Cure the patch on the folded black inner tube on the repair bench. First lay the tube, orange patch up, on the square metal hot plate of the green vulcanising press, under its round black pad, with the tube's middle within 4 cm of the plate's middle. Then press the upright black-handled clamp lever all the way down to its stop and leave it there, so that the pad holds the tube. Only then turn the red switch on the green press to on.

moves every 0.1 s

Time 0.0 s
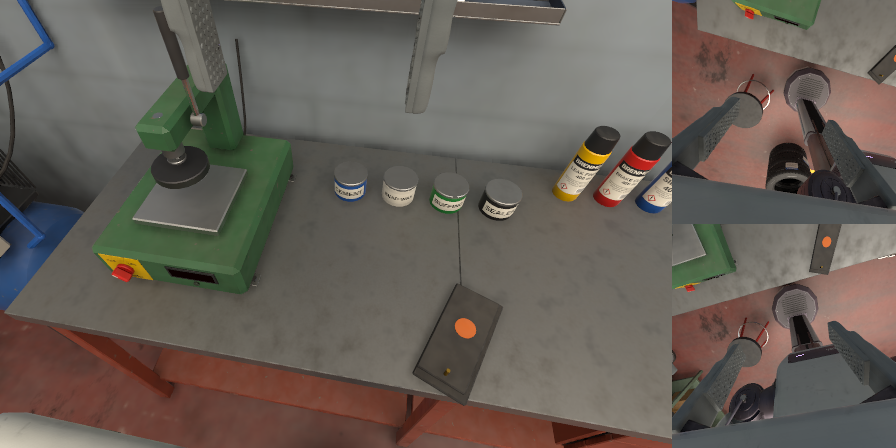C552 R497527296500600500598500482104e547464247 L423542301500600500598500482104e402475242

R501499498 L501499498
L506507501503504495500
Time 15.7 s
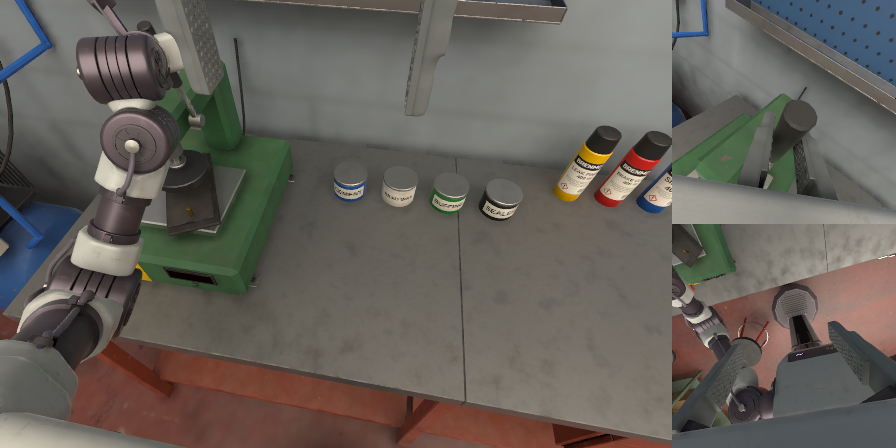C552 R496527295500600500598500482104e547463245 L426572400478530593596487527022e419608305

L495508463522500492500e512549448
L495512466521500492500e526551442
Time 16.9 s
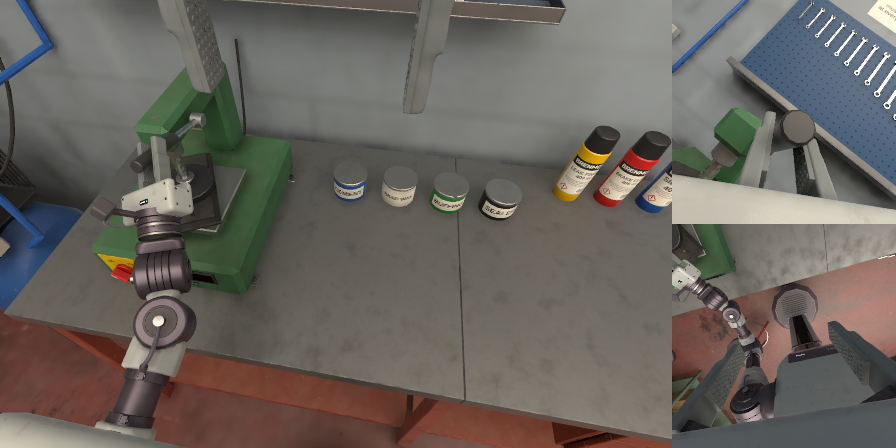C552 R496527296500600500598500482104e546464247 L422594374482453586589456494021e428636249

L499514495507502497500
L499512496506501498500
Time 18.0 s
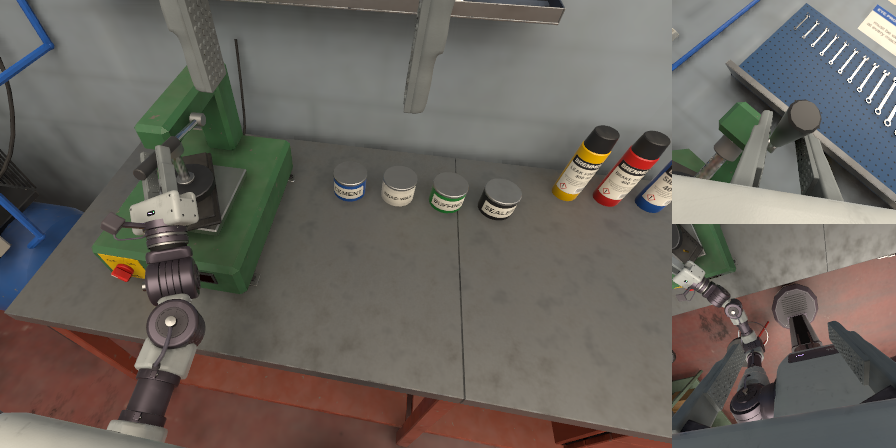C552 R496527296500600500598500482104e546464247 L422598373481448583588454491030e431637249

L506515466498501501500
L509519457497501501500
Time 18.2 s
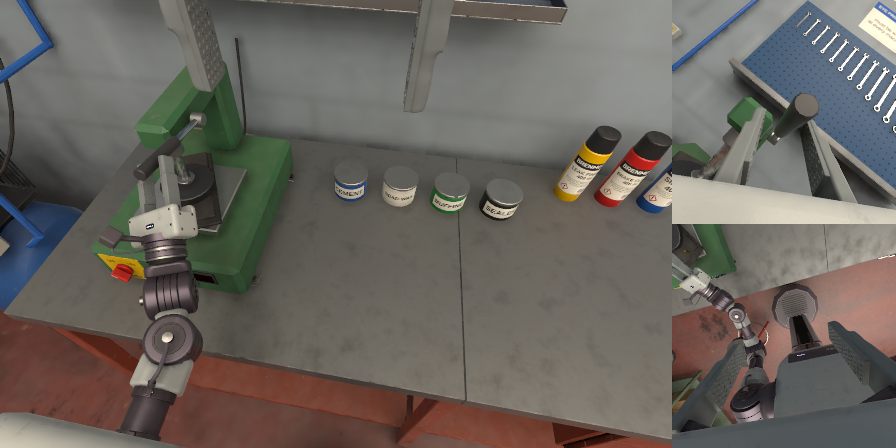C552 R496527296500600500598500482104e547463246 L423602366482449584589454491047e432637241

L506521459496502500481
L493533468490507499500
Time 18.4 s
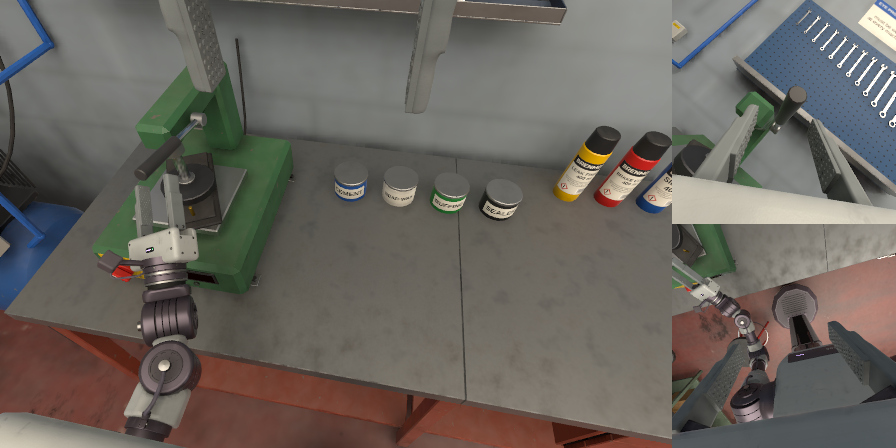C552 R497527296500600500598500482104e547464247 L424606358483452586588454492059e431636232

L477544480484512498500
L464551489480516497500
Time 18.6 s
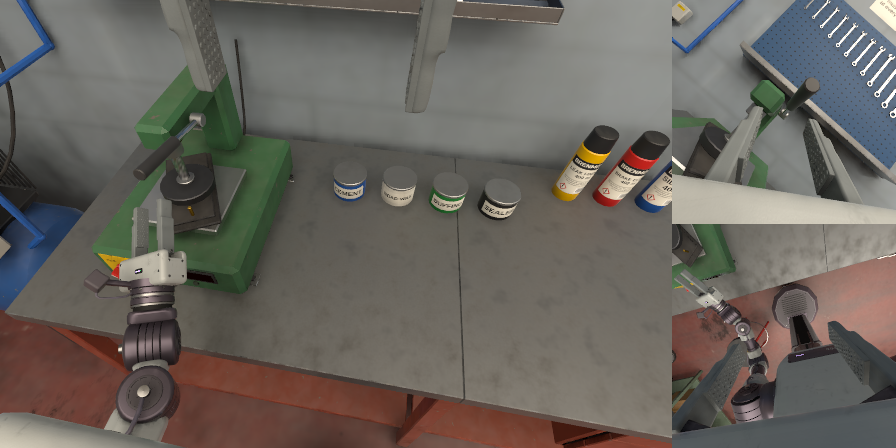C552 R497527296500600500598500482104e546464247 L421612354488459590588453490049e422633225

L459553494477518496500
L458554495476518496500
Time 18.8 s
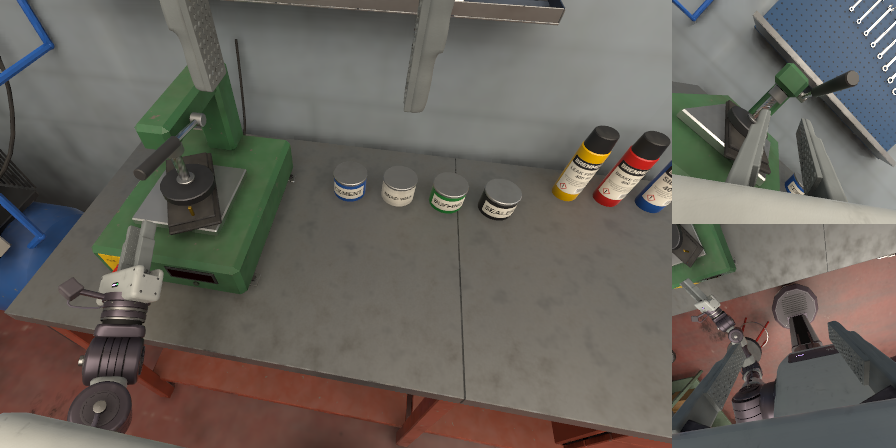C552 R496527296500600500598500482104e546464247 L412626352501477597584448487028e410626220

L459553494476518496500
L461552493476518496500
